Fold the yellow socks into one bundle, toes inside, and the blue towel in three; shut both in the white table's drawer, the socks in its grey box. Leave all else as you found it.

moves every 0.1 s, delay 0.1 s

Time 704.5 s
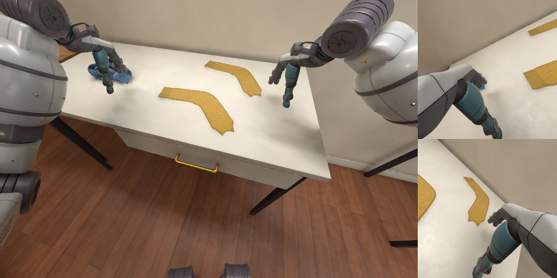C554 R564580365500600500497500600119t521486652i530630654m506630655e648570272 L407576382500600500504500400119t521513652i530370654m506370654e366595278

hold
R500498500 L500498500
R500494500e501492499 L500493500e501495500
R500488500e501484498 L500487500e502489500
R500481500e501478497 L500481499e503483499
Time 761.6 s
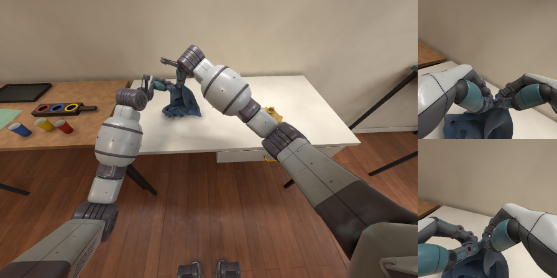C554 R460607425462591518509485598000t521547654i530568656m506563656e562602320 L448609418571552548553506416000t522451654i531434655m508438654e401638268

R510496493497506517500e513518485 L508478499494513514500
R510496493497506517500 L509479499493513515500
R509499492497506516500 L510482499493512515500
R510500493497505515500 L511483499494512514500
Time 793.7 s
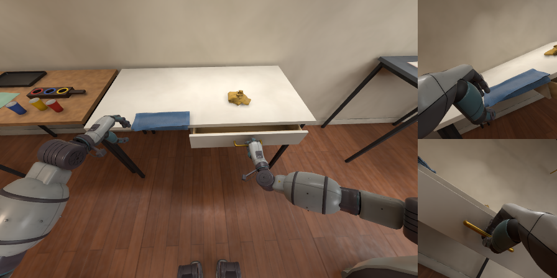C554 R557678369497564576498423564000t522552652i531565655m506559651e642605256 L398632360519587546503546412046t521475653i530409655m506409654e359624203

R503499441e515491476
R503499441e514491477
R503498441e512491477
R503498441e511491477
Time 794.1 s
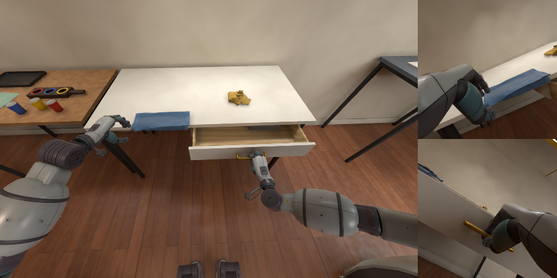C554 R558678347497564576498423564000t522551652i531564655m506559652e647602247 L398632360519587546503546412046t521475653i530409655m506409654e359624203

R503499441e510492478
R503499441e510492479
R504498441e509492479
R503498444e507493481
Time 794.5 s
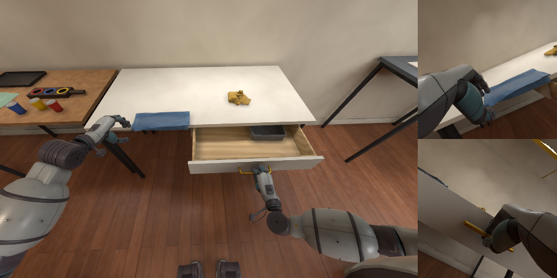C554 R559678325496564577498423564000t522551652i531564655m506559652e651599238 L398632360519587546503546411046t521475653i530409655m506409654e359624203

R503498450e506494483
R503498457e505495485
R503498465e504496488
R502498477e502497494
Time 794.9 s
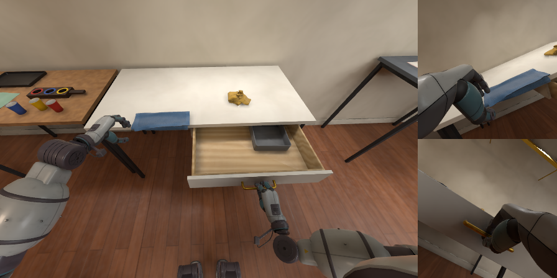C554 R559679307496564577498423564000t522551652i531564655m506559652e653597231 L398632360519587546503546412046t521475653i530409655m506409654e359624203

hold
hold
hold
R501499494t503525489i498480491m500495497
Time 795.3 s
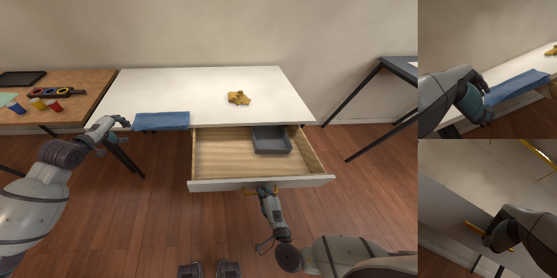C554 R559679302497564577498423564000t522551652i531564655m506559652e653597230 L398632360519587546503546411046t521475653i530409655m506409654e359624203

R501499495t501509497i499493497m500498499
R500499496t500499500i501500500m500501500
R500500498i501500500
R500500499500500500500t500499500m500501500
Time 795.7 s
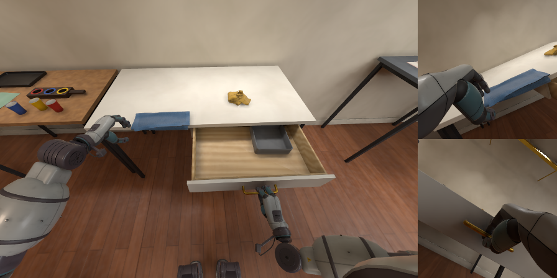C554 R559679303497564577497423564000t522550653i531567656m506561652e653597231 L398632360519587546503547412046t521475653i530409655m506409654e359624203

R499498499i500499499
R500488493t500497500i500501499m500503499
R500475487t500492500i500508499m500510500
R500462490t500489499i500513499m500514500
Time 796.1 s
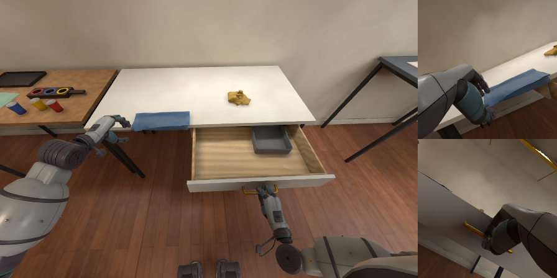C554 R559676301497565576497424564005t521543654i531568655m505567654e654596230 L398632360519587546503546412046t521475653i530409655m506409654e359624203

R500454499t500492498i499514499m501516500
R500453515t500491498i499509500m500511501
R498455526t500496500m500505501e509476509
R494459533t500502501e505483513 L500501501501500500500
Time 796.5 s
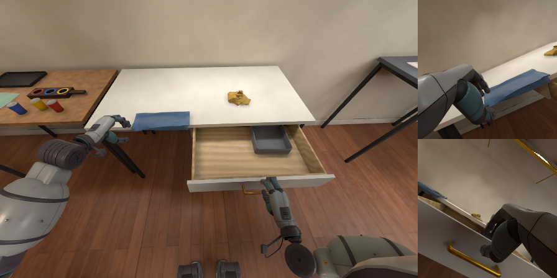C553 R559660302497565576497424564030t521532652i530582654m506582653e659587230 L398631360519586546503547412046t521475653i530409655m506409654e359624204

R488466534t500499501i500504500m500504500
R476475531t500495500i500507500m500507500 L500500500503500500500
R465482528501499501500t500493500i500508500m500508500 L501500500504499501500
R456489526 L501502501504499501500
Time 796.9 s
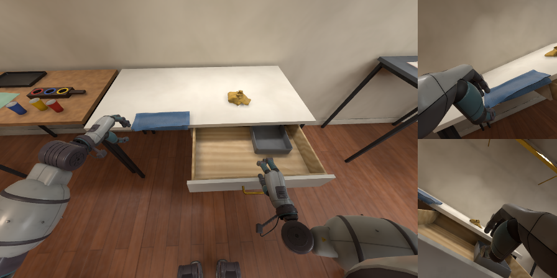C554 R552645317497565576497424565039t521528653i530588654m506588654e659584235 L398631360519585549503549413046t521475653i530409655m506409654e359625203

R452493525500499502500i500502500e472543525 L501501502505500501500
R450494524e468544528 L500501502505500501500
R450494524500499501500e465542528 L500501501506500501500
R450495523500499501500e463540528 L500501501506500501500
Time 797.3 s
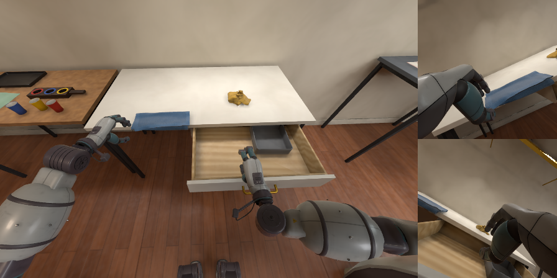C554 R532642327495565576498424565046t521525653i530591654m506592654e648601245 L398632361517582555503555417046t521475653i530409655m506409654e363627201

R450494524500499502500e461536528 L501501501505500501500
R450494524500499502500e459533528 L500502501505500501500
R451494524e457530528 L500502501506500500500
R451495523501499501500e456527528 L500503501505500500500
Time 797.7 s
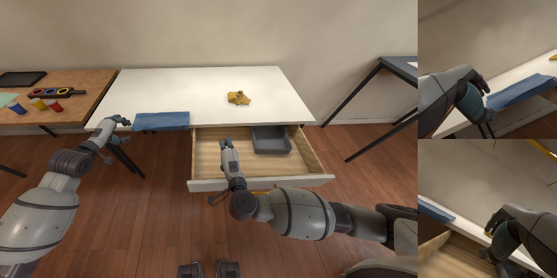C554 R511640338493564576499424565046t521525653i530591654m506592654e631617257 L398632362516578561502562421046t521475653i530409655m506409654e366630199

R450494523500498502500e455524528 L501501501505500501500
R450494524e454520528 L501500501506500501500
R450494524500499501500e453517527 L501501501506500501500
R450493524501499501500e452514525 L500501502505500501500
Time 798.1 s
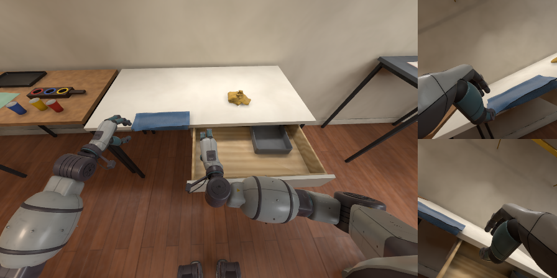C554 R490637348491564576499423564046t521525653i530591654m506592654e612628269 L399632362515573567501568426046t521475653i530409655m506409654e369632196

R450494523500499502500e453512524 L500502501505500501500
R451495523500499502500e453509523 L500502501505500501500
R452495524500499502500e454507523 L501502502506500500500
R455498525500498501500e457504520 L501505504505500500500
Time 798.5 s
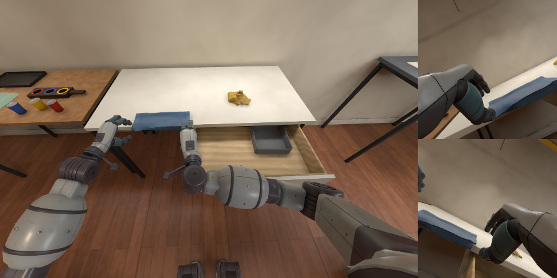C554 R470635359489564576500423564046t521525653i530591654m506592654e592633280 L399633363514568572500573431046t521475653i530409655m506409654e372634195

R460504526e462502516 L501511508504500501500
R472516529500499501500e472500511 L499519516503500501500
R483529531e482500507 L498530524502500500500
R493539533e490500504 L498538531
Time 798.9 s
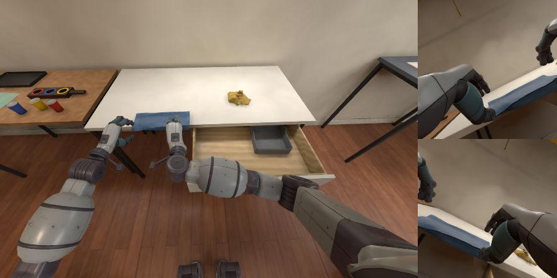C554 R455639371488564576500423564046t521525653i530591654m506592654e576634287 L399639368514564576500576436046t521475653i530409655m506409654e375636197

R498540532e493500503 L499539532
R502528521e497499501 L499526521
R502512507
hold
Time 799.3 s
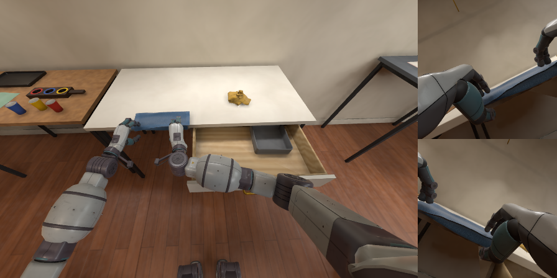C554 R454651381487564576500423564046t521525653i530591654m506592654e571634288 L399651378514563576500577436046t521475653i530409655m506409654e376639207

hold
hold
hold
R500501501 L500501501
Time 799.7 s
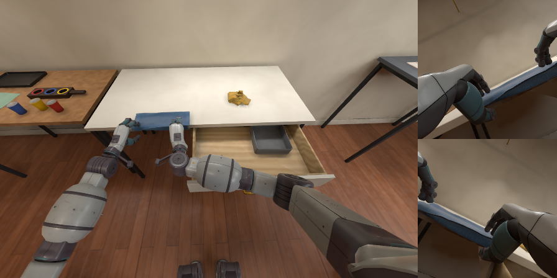C554 R454652381487564576500423564046t521525653i530591654m506592654e572634288 L399651378514563576500577436046t521475653i530409655m506409654e376639208

R500501501 L499501501
L499501501
hold
hold
R507500508500498500500 L502500508500498500500
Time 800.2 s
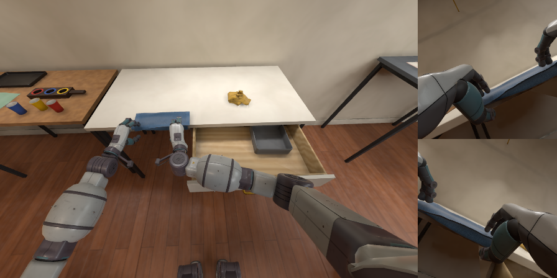C554 R454652381487564576500423564046t521525653i530591654m506592654e572634288 L398652379514563576500577436046t521475653i530409655m506409654e376639208

R513500516500497500500 L504501516500497500500
R514500521500497501500 L504501521500497500500
R509501521500497501500e509491509 L502501521
R503500521e502492511 L500500520500498500500
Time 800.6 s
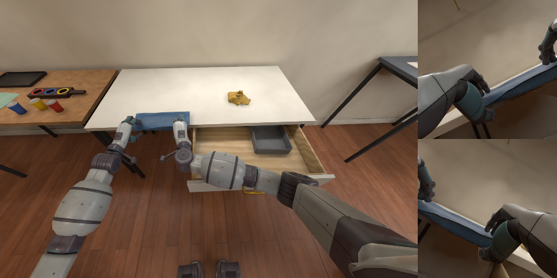C554 R457652386484564576499423564046t521525653i530591654m506592654e575632290 L399652384512563576502577436046t521475653i530409655m506409654e381642213

R500500519t500502500i500499500m500499500e498494509 L498500518t500498500i500502500m500502500
R499497511t500505500i500496500m500496500 L499497511t500495500i500506500m500505500
R500494503 L499493503t500495500m500505500
R501493501t501501500i500496500m500496500 L500493499t500499500i500506500m500505500
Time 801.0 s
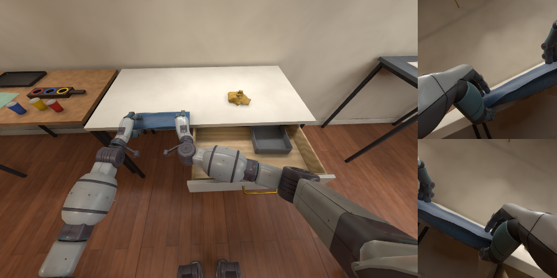C554 R458651393483564575498423564046t521523653i530590654m506590654e576629293 L399651391511564576503577436044t522476653i530411655m506411654e384644219

R501493501i500496500m500496500 L500494499i500506500m500505500
R501494500i500496500m500496500 L500495499i500506500m500505500
R500495499i500496500m500496500 L500495499i500506500m500505500
R500496500i500496500m500496500 L500496499i500506500m500505500
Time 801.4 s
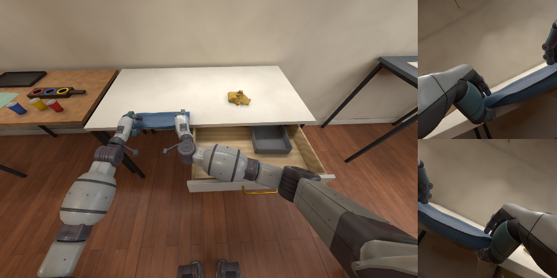C554 R458649393483564575498423564043t522522653i530585654m506585654e576629293 L399649391511564577503577436038t521476653i530418655m506417654e384644219

R500497500i500496500m500496500 L500497500i500506500m500505500
R500499501i500496500m500496500 Li500506500m500505500
Ri500496500m500496500 L500499501i500506500m500505500
R500500502i500496500m500496500 L500500501i500506500m500505500
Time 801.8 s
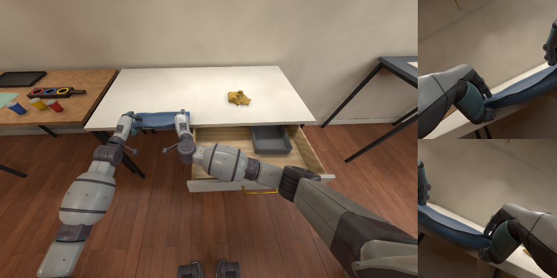C554 R458647393483563575498423564037t522523653i530580654m506580654e576629293 L399647390511563577503577436029t522475653i530427655m506424655e384644219

Ri500496500m500496500 L500500502i500507500m500505500
R500500502i500496500m500496500 Li500507500m500505500
Ri500496500m500495500 Li500507499m500505500
R500500503i500495500m500495500 L500500501i500506499m500505500
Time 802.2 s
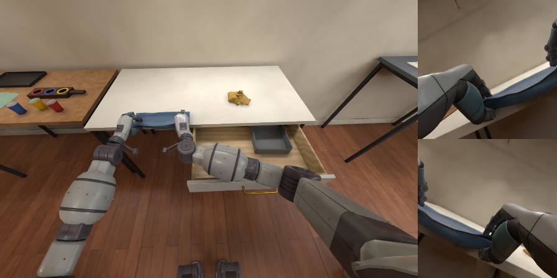C554 R458647393483564575498423564032t522522653i530575654m506575654e576629294 L399647391511563577503577436022t522475653i530434656m506430655e384644220

Ri500495500m500495500 L500500502m500505500
R500501503i500495500m500495500 Lm500505500
R500499504499500500500i500495500m500495500 L500498503498500500500t500488499i500504499m500502499
R500485507493501499500i500495500m500495500e500489512 L500485505492500501500t502473495i499512495m500506497
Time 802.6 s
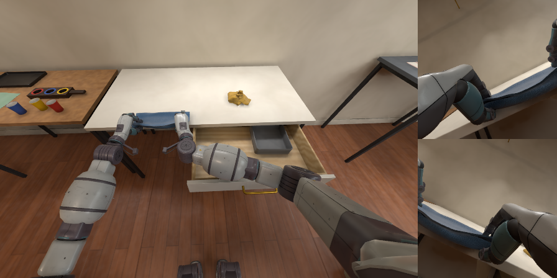C554 R458647393483564575498424564027t522522653i530569655m506569654e576629294 L399647392511563577503577436017t521476654i530440654m506437655e384644220

R500470510486501498500i500494500m500495500e499480522 L500470508485500501500t503465491i499517492m501508495
R500461512482501497500i500494499m500495500e497474527 L500461510481500501500i499516493
R499464509480500497500t501519497i499491496m500496498e494475527 L500464509480499501500t504470491m501507497
R499463508480500497500t502533492i499483492m501492495e491473528 L499464509480499501500t504469490i500516492m500507497
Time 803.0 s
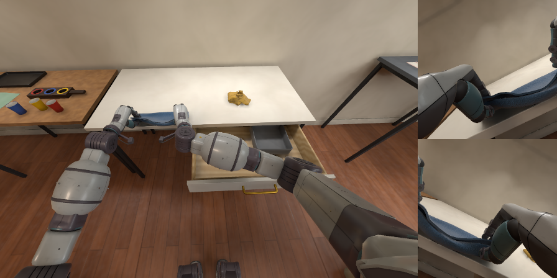C554 R458638396485576564497435576018t522524653i530562655m506562655e576622301 L399638394510576564502564424006t520468653i529442653m507441652e379640228

R499463508480501497500t503540487i499479489m501489493e488472528 L500464508480499500500t504467490i500516492m500508497
R499463509481501497500t499495502i500506503m500501502e484471527 L499463509480499501500t504465489i499517492
R499465509480501497500t500495503e482471526 L500466509480500501500m501508497
R500465509480501497500t500499503m500506504e481470525 L499466509480500501500t505463488i499518491
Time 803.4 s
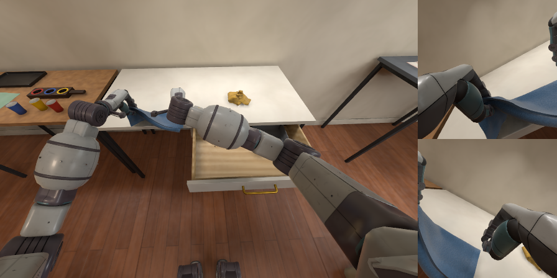C554 R458624399489591540496459591000t521543650i530556652m506555650e571611312 L399624396507591541503541409005t520468653i529442653m506442652e371630247

R500467509482500497500t500505501i500505501m500506501e480471522 L499468508481499501500t505462487i498517491m500508496
R500479505488500498500t500507500e487481514 L500478505488499500500t505460487i498518491
Rt500507500 L500491502495500500500t505460486
R500501499t500505500 Lt505462487i498518491
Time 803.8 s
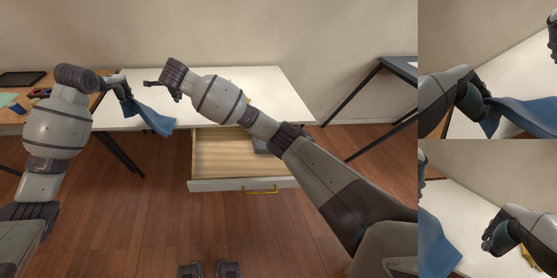C554 R458612401492598518496482598000t521543653i529562654m506563654e564600320 L399612398506598519504519402005t520468654i530443653m506443653e368617265

Rt500505500 Lt504468491i499513494m501505498
Rt500505499i500497499m500499500 Lt503475494i499508497m501503499
Rt502518493i500488495m500495497 Lt503476494m501502499
Rt503522491i499485493m501493496
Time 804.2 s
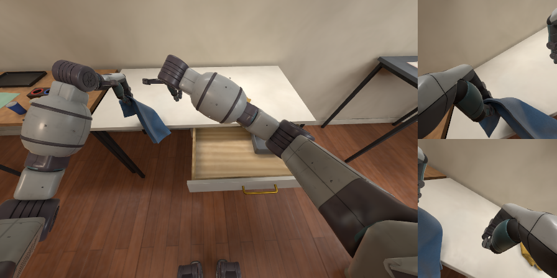C554 R458611401492598517496483598000t521548653i530564655m506564654e564600321 L399611398506598518504518402006t520469654i530443653m506443653e368617266

Rt502514495i499490496m500497498 L500500499
Rt501504498i500496498m500500501
Rt501499500i501499500m500502502
Rt501499500i501499500m500502501
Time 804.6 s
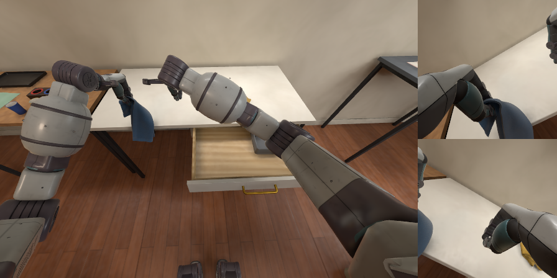C554 R458612401492598517496483598000t521551652i530564654m506561653e564600321 L399611398506598518504518402006t520469654i529443653m506442653e368617266

Ri500499500
hold
hold
hold
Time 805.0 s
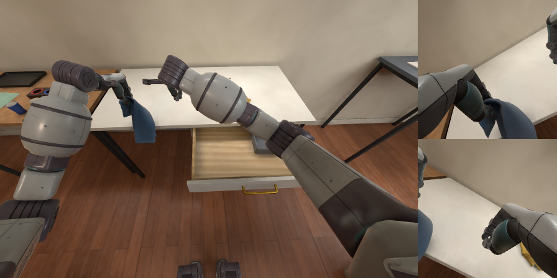C554 R458612401492598517496483598000t521549652i530564655m506563654e564600321 L399611398506598518504518402006t520469654i529443653m506442653e368617266

hold
hold
hold
Ri500498499
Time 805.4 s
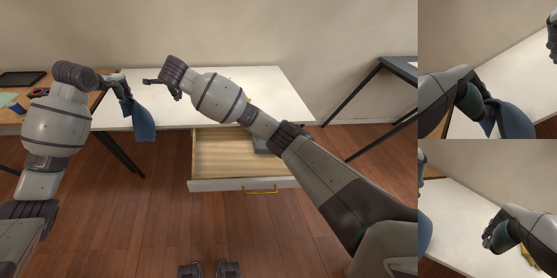C554 R458612401492598517496483598000t521549652i530564655m506563654e564600321 L399611398506598518504518402006t520469654i529443653m506442653e368617266

Rt501502500
hold
hold
hold
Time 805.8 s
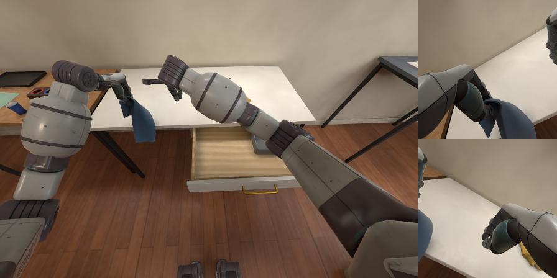C554 R458612401492598517496483598000t521549653i530564654m506563654e564600321 L399611398506598518504518402006t520469654i529443653m506442653e368617266

Ri499498499
hold
R500500500500500501500 L501499499
R503502498501502508500t501494500i500506501m500508501 L501491492
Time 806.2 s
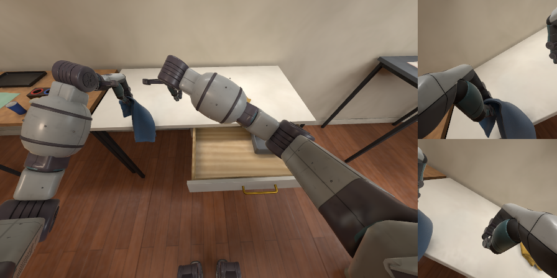C554 R458612401492598517496483598000t521549653i530564654m506563654e564600321 L399611398506598518504518402006t520469654i529443653m506442653e368617266

R505504496501504515500t501480501i500520502m500520501 L501483484
R507505495501505519500t501474501i500529501m500525501 L502476481t503474493i500509496m500504498
R506505495501506519500t500476500i500521499m500525500 L503474482499500502500t503475494i500508497
R506507494501506519500i500515499e516527476 L502471487499501505500t504472493i499510496
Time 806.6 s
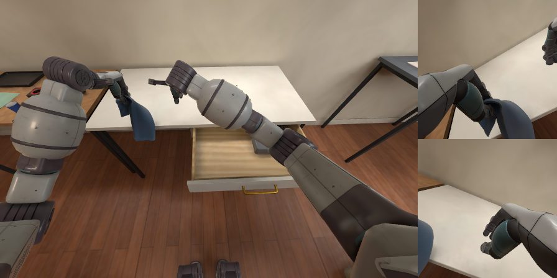C554 R459613400476595519504482598029t522532654i530583656m506581655e569607315 L399606393506598518504518402006t520469654i529444653m506442653e365616264

R506508495501505519500e516527474 L502469491499502508500t504468490i499512494m501506497
R505508495502505520500t500498500i500504500e514528472 L503465495500502511500t504465489i499515493
R504508493502506520500e511528470 L504463498500502513500t505461487i501517492m501508496
R505509493501506519500e508528469 L505462499500502513500t506458485i501519491m501509495
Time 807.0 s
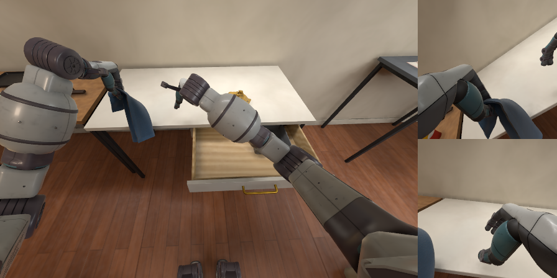C554 R460615397453585523516482597058t521519653i530597655m506597655e575619305 L400593389496598518500518402006t519469654i527444652m506442653e362609268

R505508493501505519500e505528468 L504463499500502513500t506456483i499520489m501510494
R504509494501505518500e503527469 L504468501500503514500
R503507495502505516500 L504473504500503515500i498520489
R502505496501504514500 L504479509500503515500t505458484
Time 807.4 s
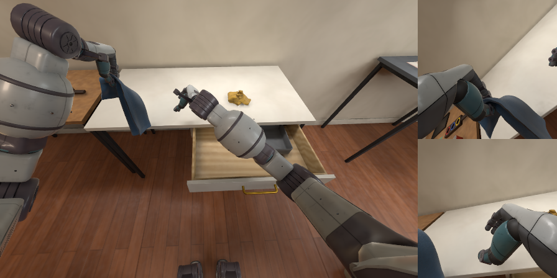C554 R461618395434569529528487595058t521518653i530597655m506597655e577630292 L400578389477595520494519402005t521467654i530443653m508442653e360599277

R501505496501503512500 L504485512500503515500
R501504497501503511500 L504489514500502516500t504460486i498520490m499509495
R501505497501503511500 L504490514501503516500t503467489i498515493m499507496
R502504497501503511500 L504490514501503516500t502474493i499511495m499505498
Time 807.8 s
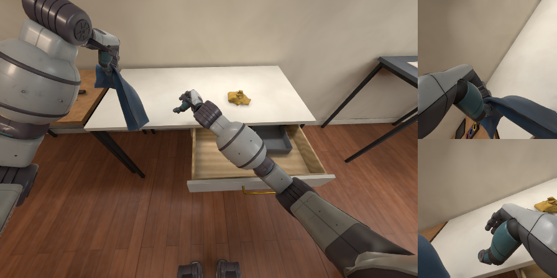C554 R461619393424556534535491593058t521518653i530597655m506597655e576637282 L401570393457588521486517402005t521467654i530442653m507442653e361592285

R501504496501503511500e494513479 L503491514501503516500t502478494i499509496m500503498
R501504496501504511500e492513479 L504491514501503516500
R501504497501504511500e490513478 L503491514501503516500m501504498
R501505497501503511500e488514477 L503491514501503516500
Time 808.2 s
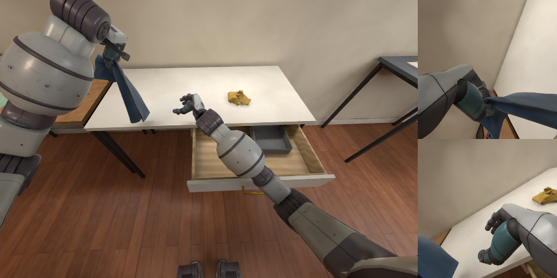C554 R462620392418543538540495592058t521518653i530597655m506597655e573643274 L402566399439575525478514403006t522467654i531441654m505441653e363587290

R501504497501503510500e488512479 L502492513501502515500t502476493i498511495
R500503498500502506500e492508486 L502495508500501509500t502472492i498514494m501506497
Lt503468490i498516493m501507496
R500500500500500501500 L500499501500501501500t503465488i499519491m501508495
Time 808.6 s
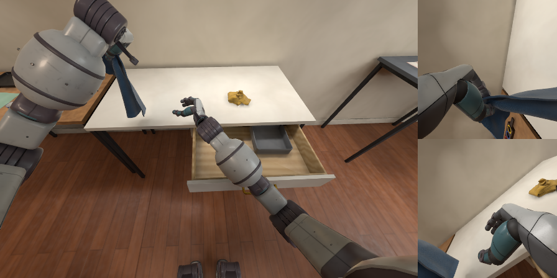C554 R462621391415531541544500590058t521518653i530597655m506597655e569648266 L402562404426562527473510404006t521467654i529440654m506441654e365583294

L500501500t504461486i498520490m501510494
L500500500500500500500t504458484i496521489m501511494
hold
Lt504459484
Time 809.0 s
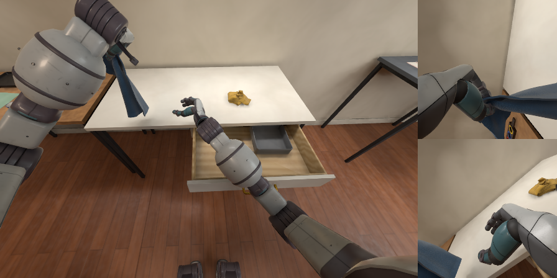C554 R462621391414531541544500590058t521518653i530597655m506597655e569648265 L402562404426561528473510404004t522466654i530441654m509441653e365583294

R500499500 Lm497510494
R499498499 Li499523488
hold
hold
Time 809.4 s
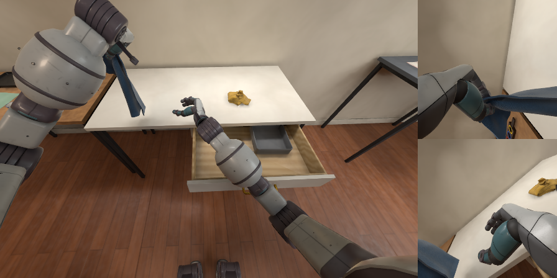C554 R462621391414531541544500590058t521518653i530597655m506597655e569648266 L402562404426561527473510404004t522466654i529441654m509441654e365583294

hold
hold
hold
hold
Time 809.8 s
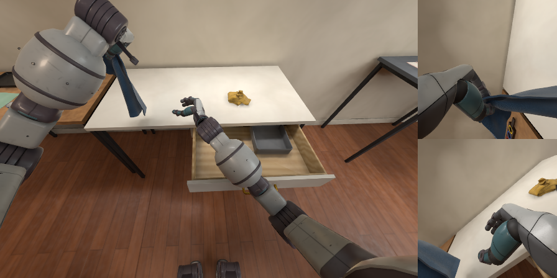C554 R462621391414531541544500590058t521518653i530597655m506597655e569648266 L402562404426561527473510404004t521466654i529441654m508441653e365583294

hold
hold
hold
hold
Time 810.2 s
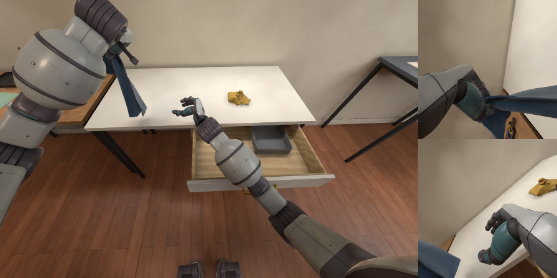C554 R462621391414531541544500590058t521518653i530597655m506597655e569648266 L402562404426561527473510404004t521466654i529441654m508441653e365583294

hold
hold
hold
hold
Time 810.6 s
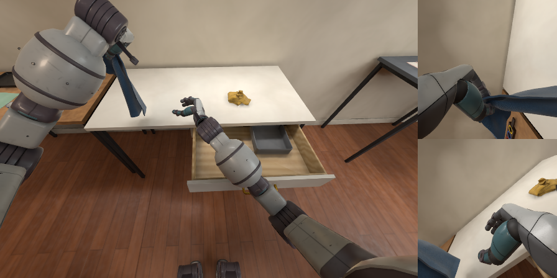C554 R462621391414531541544500590058t521518653i530597655m506597655e569648266 L402562404426561527473510404004t521466654i529441654m508441653e365583294

hold
hold
hold
hold
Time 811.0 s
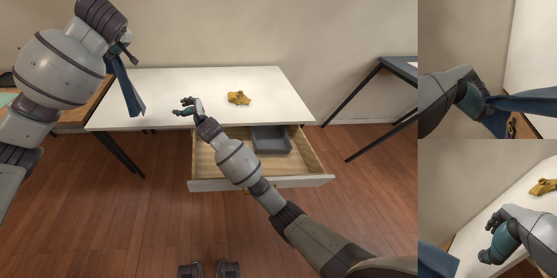C554 R462621391414531541544500590058t521518653i530597655m506597655e569648266 L402562404426561527473510404004t521466654i529441654m508441653e365583294

hold
hold
hold
hold
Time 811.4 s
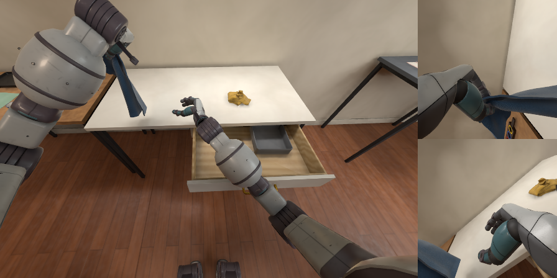C554 R462621391414531541544500590058t521518653i530597655m506597655e569648266 L402562404426561527473510404004t521466654i529441654m508441653e365583294

hold
hold
hold
hold
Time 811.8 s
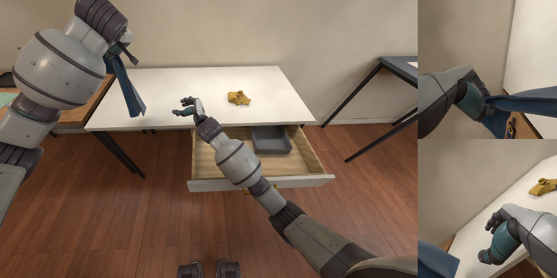C554 R462621391414531541544500590058t521518653i530597655m506597655e569648266 L402562404426561527473510404004t521466654i529441654m508441653e365583294

hold
hold
hold
hold
